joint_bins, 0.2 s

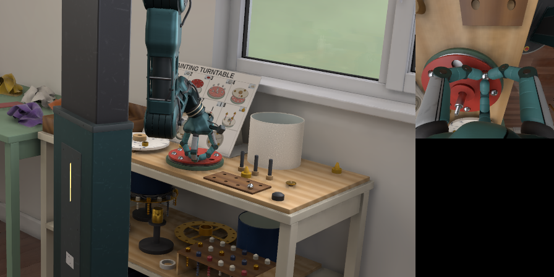R joints -48 -2 108 -35 -87 -121, 342 192 823, 0 0 -100, -96 27 0, 13, tips 0 -14 137, 14 8 137, -13 7 137. Torso joints 719. Base. Camera -869 -1530 1449, 57 78 -25, 82 -57 6

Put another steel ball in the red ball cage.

128 128 129 128 127 127 28 128 126 128 130 129 128 126 129 128 128 128 128 128
